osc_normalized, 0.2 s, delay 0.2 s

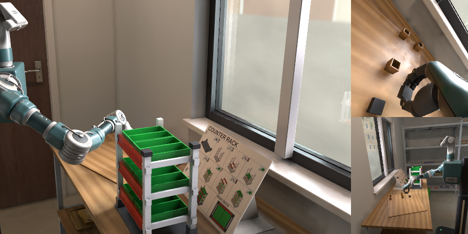R 585 -4 66, 7 -15 -99, 92 39 0, 22, tips 15 27 124, 24 64 126, 6 65 125, -9 40 58, -21 40 53. Base. Camera 394 -1628 776, 21 93 -30, 98 -21 2

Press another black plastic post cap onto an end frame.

[0.013, -0.059, 0.088, 0.000, 0.001, -0.007, 0.85, 0.000, 0.000, 0.000, 0.000, 0.000, 0.000, 0.000, 0.000, 0.000, 0.000, 0.000, 0.000, -0.003, 0.008, -0.007, 0.000, 0.000, 0.000]
